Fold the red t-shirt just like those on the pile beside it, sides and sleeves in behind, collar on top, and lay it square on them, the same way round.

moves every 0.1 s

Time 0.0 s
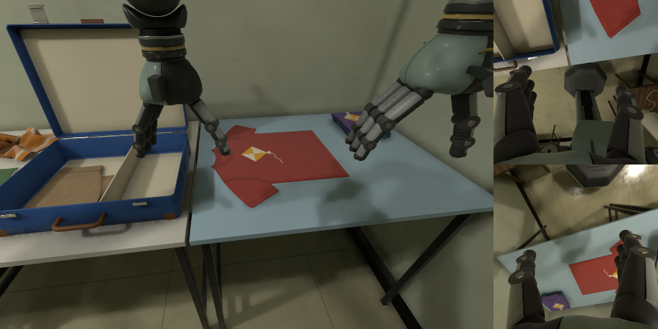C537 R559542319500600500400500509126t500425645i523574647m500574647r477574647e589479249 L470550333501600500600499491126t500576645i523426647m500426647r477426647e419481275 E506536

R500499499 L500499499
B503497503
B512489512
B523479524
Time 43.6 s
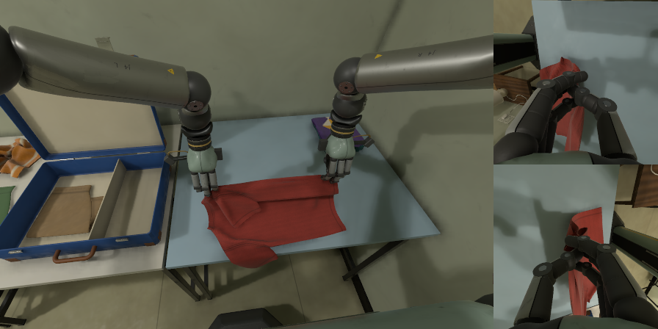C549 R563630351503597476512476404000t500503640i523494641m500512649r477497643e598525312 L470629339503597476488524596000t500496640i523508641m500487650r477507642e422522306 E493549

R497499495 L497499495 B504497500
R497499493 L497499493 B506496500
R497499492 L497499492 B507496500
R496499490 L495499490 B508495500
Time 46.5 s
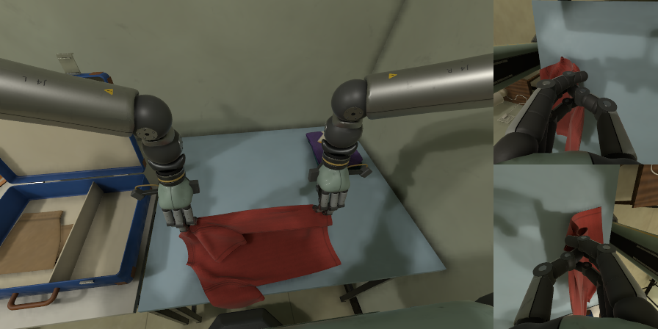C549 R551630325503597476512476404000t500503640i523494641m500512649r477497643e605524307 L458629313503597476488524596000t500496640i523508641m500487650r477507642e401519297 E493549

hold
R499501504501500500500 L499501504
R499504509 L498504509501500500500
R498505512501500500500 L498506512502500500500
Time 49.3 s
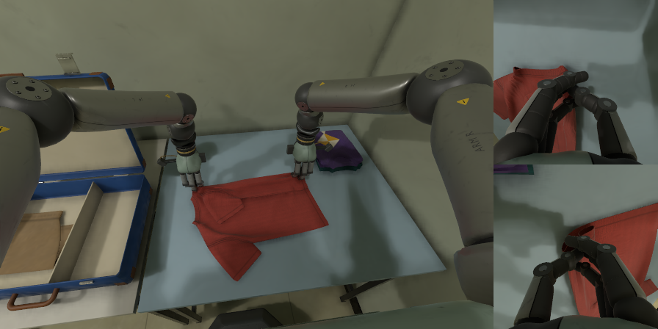C549 R546653372502599485512485402000t500503640i523493641m500512649r477495642e578545325 L453653360502599485488515598000t500496641i523509641m500487650r477508641e421545311 E493549

hold
Rm500479491 Lr500501500
hold
Lm500524490
hold
Li500501500
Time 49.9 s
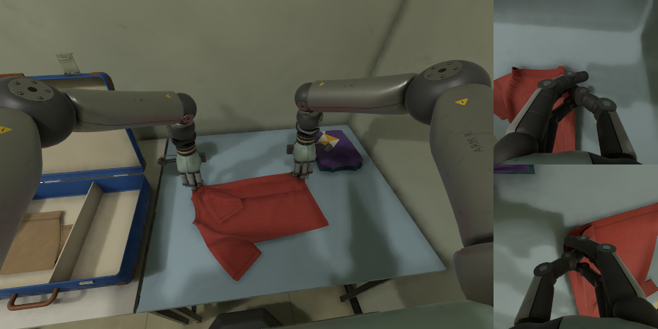C549 R546653372502599485512485402000t500504640i523493641m500512649r477493641e578545325 L453653361502599486488515598000t500496641i523509641m500487650r477509641e421545311 E493549

Lr500501500
hold
R500499499 Lt500485491m500525490
hold
Lt500485490i500501499r500501500
Lm500526489
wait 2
R499501501 L499502501t500484489
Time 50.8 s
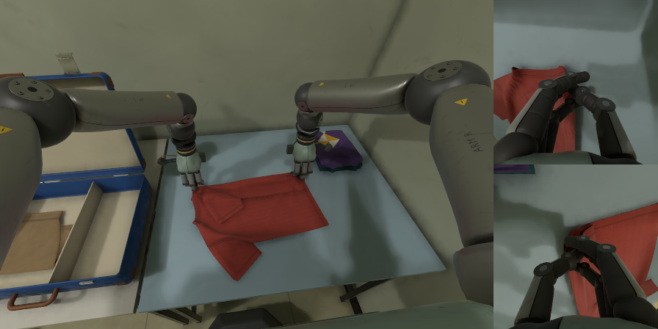C549 R546653372502599485512485402000t500504640i523493641m500512649r477493641e578545325 L452653361502599486488515598000t500495642i523510640m500487651r477511641e421545311 E493549

R499504503501500500500 L498505503
R500506504e496511503 L498507504501500500500
R500507504502500500500e497514501 L498507504502500500500
R500507503502500500500 L498507504502500500500
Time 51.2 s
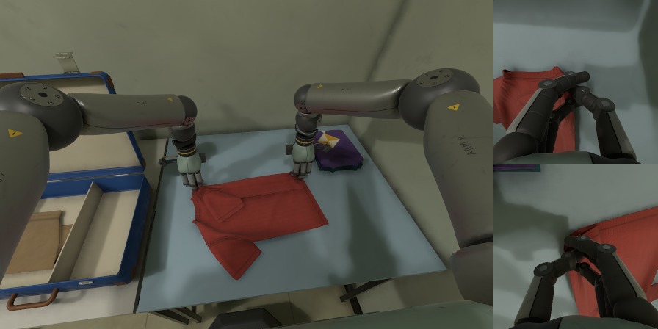C549 R546656374502599487512487402000t500504640i523493641m500512649r477493641e577548325 L452656363502599487488513598000t500495642i523510640m500486651r477511641e422547311 E493549

R500504502 L498505504
R500502501501500500500 L499502502501500500500
hold
hold
hold
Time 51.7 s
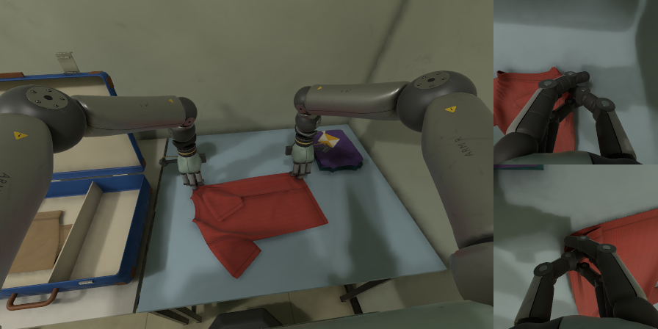C549 R546657375501599488512488401000t500504640i523493641m500512649r477493641e577550325 L452657364502599488488512599000t500495642i523510640m500486651r477511641e423548312 E493549

hold
hold
L500499498
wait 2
Rm500482492 L499499499t500485490m500521492
R500498500t500507496i500503502m500482493r500502501 Lt500490493i500497502m500519493r500497502
Rt500495502i500511505m500491496r500510504 L499498500t500502499i500489504m500514494r500489504e503507501
R499498500t500490505i500512506m500493498r500512505 Lt500506502i500488506m500512496r500488506e502509501
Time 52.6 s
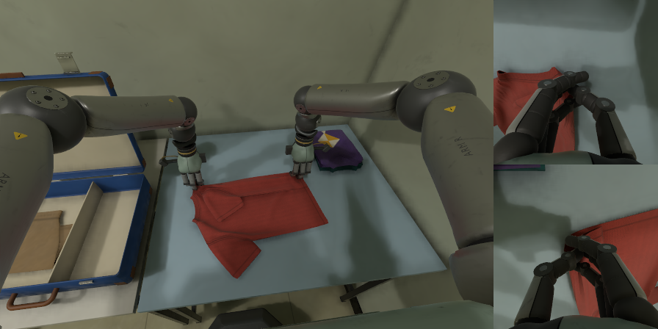C549 R546657376501599488512488401000t500503641i523496642m500512649r477496643e576550325 L452657365502599488488512599000t500496642i523507642m500487651r477508642e423549312 E493549

Rt500485504i500513504m500497497r500515504 Lt500511502i500487505m500508496r500486504
R499499499t500491504i500506502m500495498r500507502 L500498499t500507502i500495503m500511495r500494502
R500498500t500491502i500506501m500499498r500506501 L500498500t500507501i500494501m500506496r500494501
R500497500t500497500i500502500m500499499r500501500 L500498500t500502501i500499500m500506497r500499500
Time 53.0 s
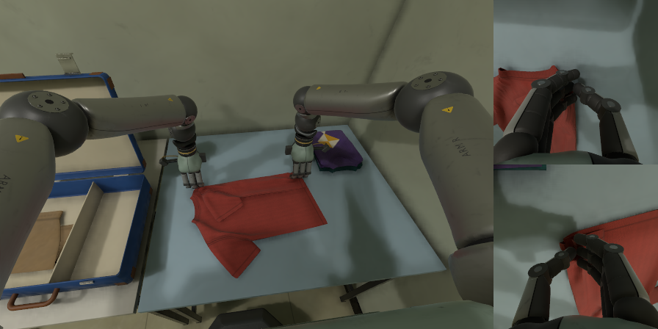C549 R546657376501599488512488401000t500491645i523507647m500509647r477508646e576550326 L452657365502599488488512599000t500505644i523497647m500491648r477496646e423550312 E493549

Rt500495500i500505500m500504500r500504500 Lt500504501i500496500m500501498r500496500
R499498500t500499500i500501500m500501500r500501500 L499498500t500502501i500498500m500502499r500498500
Rt500496500i500504500m500504500r500504500 L499498500t500505500i500495500m500498499r500495500
R500498499t500498500i500502500m500501500r500502500 L499498500t500502500i500498500m500501499r500499500
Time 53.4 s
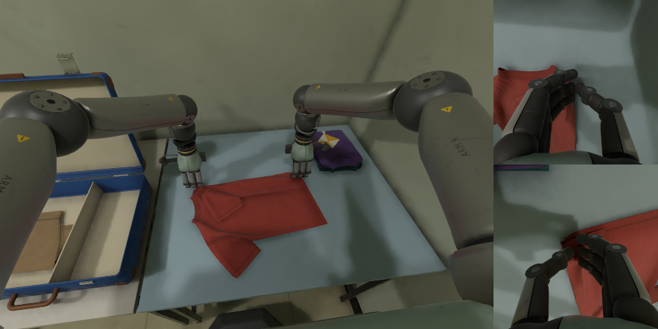C549 R545657377501599488512488401005t500488645i523510647m500511647r477511647e575550326 L451657365502599488488512599000t500508645i523493647m500492647r477493646e423550312 E493549

R500498499t500495500i500505500m500505500r500505500 Lt500505500i500496500m500497499r500496500
R500498500t500498500i500502500m500502500r500501500 L500498500t500502500i500499500m500499500r500499500
R499498500t500496500i500504500m500504500r500504500 Lt500505500i500496500m500496500r500495500
Rt500493500i500507500m500506500r500506500 Lt500507500i500493500m500493500r500493500
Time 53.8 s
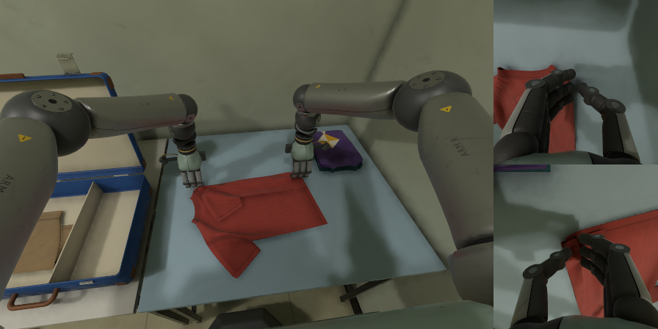C549 R545656377501599488512488401012t500484645i523514647m500514647r477514646e575550326 L451656366502599488488512599004t500512645i523490647m500490647r477490646e424550312 E493549

Rt500490500i500510500m500510500r500510500 L500499499t500510500i500490500m500490500r500490500
R500499499t500491500i500509500m500509500r500509500 Lt500511500i500488500m500489500r500489500
Lt500510500i500490500m500490500r500490500
hold
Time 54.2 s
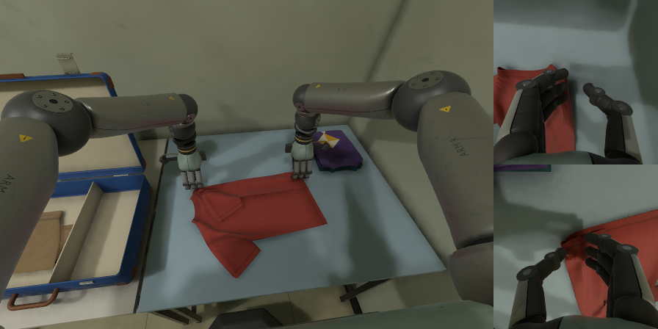C549 R545656377501599488512488401030t500475645i523524647m500524647r477523646e575550326 L451656366502599488488512599026t500523645i523478647m500479647r477479646e424550312 E493549

hold
Rt500499500
hold
hold
R500493498 L499494498
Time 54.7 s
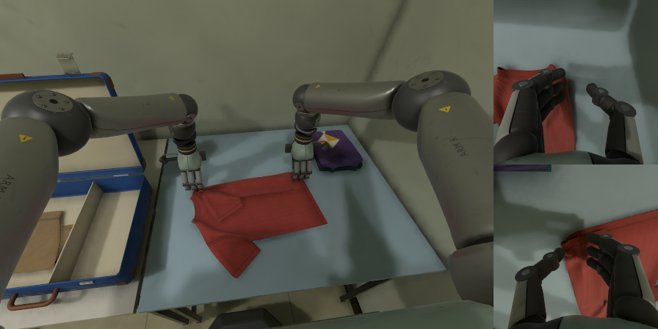C549 R545656377501599488512488401033t500474645i523525647m500525647r477524647e575550326 L452656366502599488488512599034t500526645i523475647m500475647r477475646e424550312 E493549

R500488498 L500488498
R499485499 L500485498
R500484498 L500484497
R500483497 L501484496
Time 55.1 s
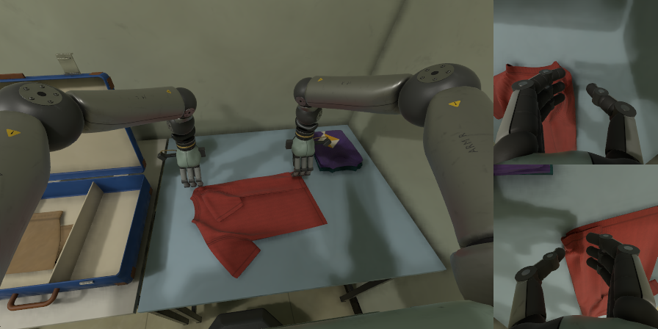C549 R545651377501599488512488401033t500474645i523525647m500525647r477524647e576546325 L452651366502599488488512599034t500526645i523475647m500475647r477475646e423547311 E493549

R500484496 L502483495
R501484495 L502483493
R501484492 L502484492
R502485490 L502486490
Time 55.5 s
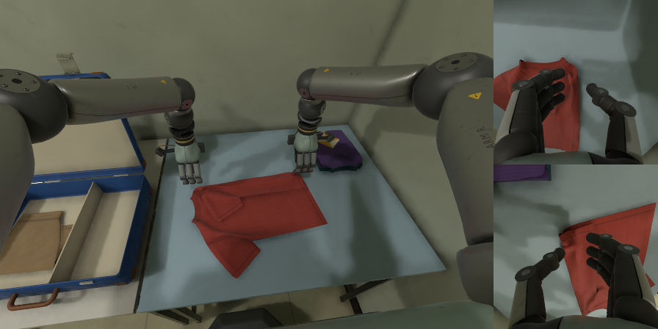C549 R546644375501599488512488401033t500474645i523525647m500525647r477525647e579542324 L453644364502599488488512599034t500526645i523475647m500475647r477475646e420542310 E493549

R502487489 L502487489
R502489489 L502488490
R502490491 L501490491
R501494494 L501494494
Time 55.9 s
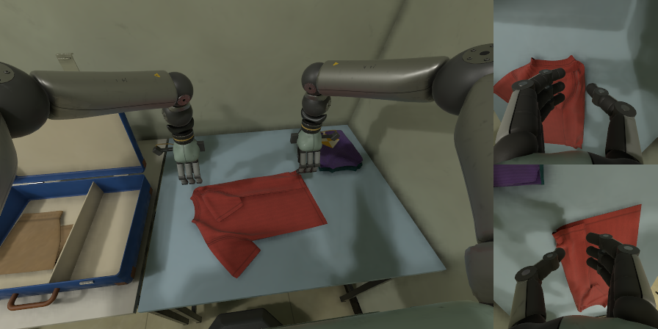C549 R547639371502599488512488401033t500474645i523525647m500525647r477525647e584538322 L454639360501599488488512599034t500526645i523475647m500475647r477475646e416538309 E493549

hold
R499499499
R499499499
R500499498 L500499498
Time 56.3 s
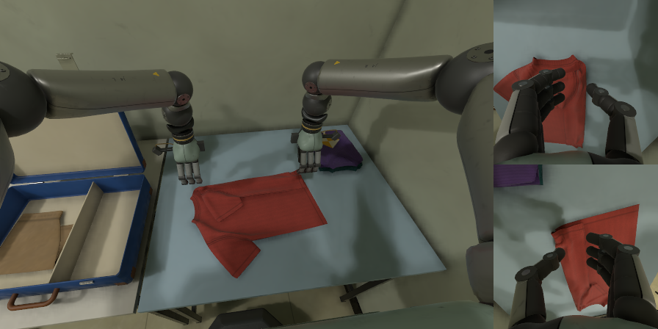C549 R547639371502599488512488401033t500474645i523525647m500525647r477525647e584538322 L454638359502599488488512599034t500526645i523475647m500475647r477475646e416538309 E493549

R501499495 L503499493
R502499491501499500500t500501500 L505499487501499500500m500501500
R503500489i500499500 L506499484
R503500488 L507499483
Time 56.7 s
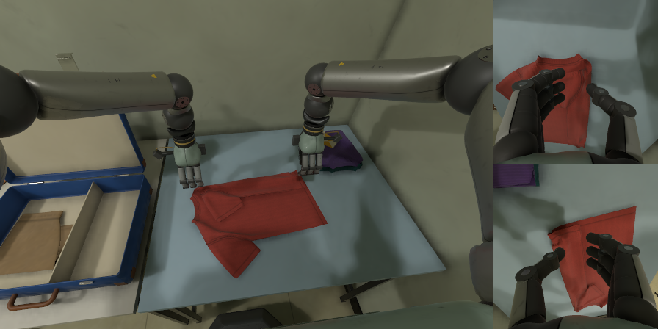C549 R548639368502599489513489401033t500474645i523525647m500525647r477525647e588538321 L456638355502599489487511599033t500526645i523475647m500475646r477475646e413537308 E493549

R503500488501499501500 L508500482501499500500
R503501487i500499500m500499500r500499500 L508500482t500499500i500501500m500501500r500501500
R504501486501499500500 L509500481t500496499
R504501486t500501500i500499500m500498500 L509501480501499500500t500499500e496498498
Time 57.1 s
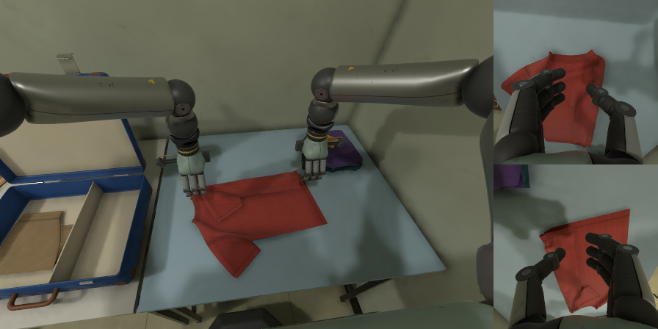C549 R550640363501600491514491401032t500475645i523524647m500524647r477524646e594538318 L460639348501599490486510598032t500526645i523476647m500476646r477476646e410537307 E493549

R504502486501499500500t500503500i500499500r500499500 L509501479
R504502486t500501500 L509501478501499500500t500500501i500501500m500501500r500501500
R504502485501499500500 L510501477t500499500
R504502485501499500500i500499500m500499500r500499500 L511501478501499500500t500499500
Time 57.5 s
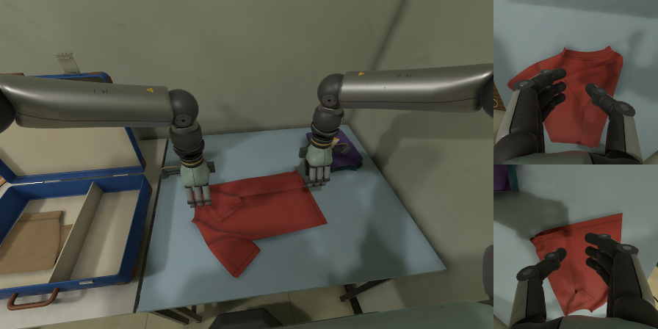C549 R552641357501600492516492402029t500476645i523523646m500523647r477523646e599538316 L464639339501600491485509598030t500525645i523477647m500477646r477477646e408537306 E493549

R504502485501499501500 L511502478
R503503484501498501500t500501500i500499500m500499500r500499500 L511503477501499500500i500501500m500501500r500501500
R504503484t500503500m500499500 L511502476
R504503484501499500500t500506498i500498499m500497499r500498499 L511502476501499500500t500499500i500501500
